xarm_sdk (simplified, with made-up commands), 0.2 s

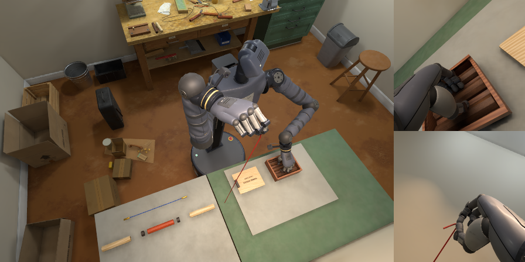R 498 -320 1704, 77 28 -57, 54 20 82, 0, tips 17 41 107, 19 51 108, 6 45 63, -10 43 56, -22 42 51. L 474 111 890, 0 0 -100, -99 16 0, 29, tips 15 -25 124, 21 -69 126, 4 -69 125, -13 -68 122, -27 -66 109. Base. Camera 647 -580 2170, -44 23 -87, 47 88 0
right.set_servo_cartesian([497.9, -320.4, 1704.4, 124.8, 0.1, 110.0])
right.set_gripper_position(0)
right.move_thumb(17.3, 41.5, 107.4)
right.move_index(19.5, 50.8, 107.8)
right.move_middle(6.4, 44.9, 62.5)
right.move_ring(-9.9, 43.3, 55.7)
right.move_little(-21.9, 41.9, 51.0)
left.set_servo_cartesian([473.7, 111.4, 890.4, -180.0, 0.1, -99.4])
left.set_gripper_position(253)
left.move_thumb(15.3, -25.1, 124.1)
left.move_index(21.1, -68.7, 125.7)
left.move_middle(3.8, -68.6, 124.7)
left.move_ring(-12.9, -68.2, 121.7)
left.move_little(-27.5, -66.4, 109.2)
base.move(0.0, 0.0, 0.0)

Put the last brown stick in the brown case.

right.set_servo_cartesian([497.9, -320.4, 1704.5, 124.8, 0.1, 110.0])
right.set_gripper_position(2)
right.move_thumb(21.3, 62.7, 91.2)
right.move_index(23.3, 33.1, 93.5)
right.move_middle(6.4, 44.7, 63.2)
right.move_ring(-10.0, 43.6, 55.4)
right.move_little(-21.5, 41.9, 51.0)
left.set_servo_cartesian([473.6, 111.5, 890.1, -180.0, 0.0, -99.4])
left.set_gripper_position(266)
left.move_thumb(15.3, -24.1, 124.3)
left.move_index(21.1, -68.1, 125.5)
left.move_middle(3.8, -69.2, 124.8)
left.move_ring(-12.9, -67.6, 121.6)
left.move_little(-27.4, -65.9, 109.2)
